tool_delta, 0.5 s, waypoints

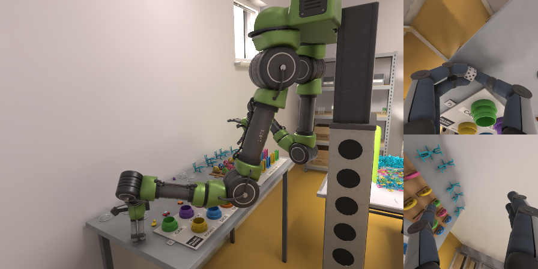R 182 308 1463, -56 43 71, -27 -90 34, 126, tips 0 -75 146, 12 74 147, -12 74 147. L -247 520 768, 0 100 0, -14 0 99, 7, tips 0 14 129, 12 -13 131, -12 -7 130. Base. Camera 532, -1 21 98, 100 6 0

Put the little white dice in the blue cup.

R500500500500500500500i500500500m500500500 L417525445500500517493t500498499i500504498m500500500 B500500500
